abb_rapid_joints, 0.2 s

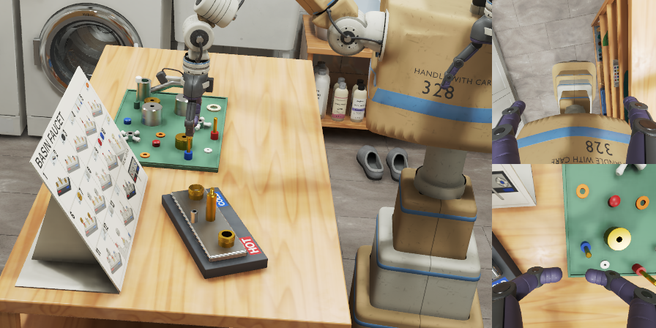R joints 4 137 -47 111 -35 30 -76, 189 -607 957, 1 -1 -100, -100 -3 -1, 26, tips 0 -22 130, 0 21 131. L joints 165 -12 -120 81 -41 77 -70, 284 -8 1186, 0 0 -100, 0 -100 0, 126, tips 0 75 146, 0 -74 147. Torso joints 469. Base. Camera 1847 -322 1810, -87 -8 -48, -13 99 8
T_ROB_R: MoveAbsJ [4.4,136.8,-47.2,111.3,-34.9,29.9,-76.2], vmax, fine, tool0;
T_ROB_R: g_MoveTo 26.3;
T_ROB_R: Set_thumb [0.0,-21.9,130.3];
T_ROB_R: Set_index [0.0,21.1,130.7];
T_ROB_L: MoveAbsJ [164.9,-12.2,-119.5,81.2,-41.2,76.8,-69.6], vmax, fine, tool0;
T_ROB_L: g_MoveTo 126.1;
T_ROB_L: Set_thumb [0.0,74.6,146.0];
T_ROB_L: Set_index [0.0,-74.0,146.5];
Set_torso [468.6];
Set_base [0.0,0.0,0.0];

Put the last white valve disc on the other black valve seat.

T_ROB_R: MoveAbsJ [15.6,137.3,-55.8,119.8,-38.6,24.5,-88.2], vmax, fine, tool0;
T_ROB_R: g_MoveTo 25.9;
T_ROB_R: Set_thumb [0.0,-21.3,130.2];
T_ROB_R: Set_index [0.0,20.9,130.8];
T_ROB_L: MoveAbsJ [164.9,-12.3,-119.6,81.1,-41.2,76.8,-69.6], vmax, fine, tool0;
